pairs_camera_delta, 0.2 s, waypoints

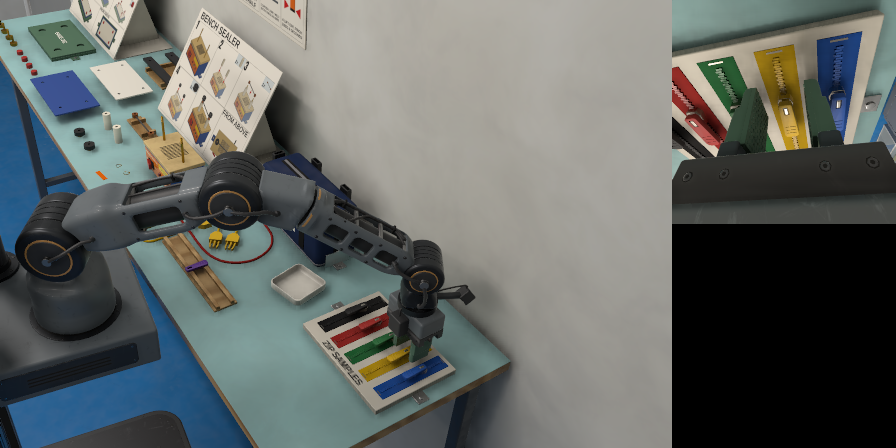R 137 221 1366, -4 79 61, 55 53 -65, 36. Base. Camera 1042, 5 -79 -61

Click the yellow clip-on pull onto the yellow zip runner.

position x=-2 y=-17 z=-16 rotation rx=+0.1 ry=+0.1 rz=+0.0 grip=+2
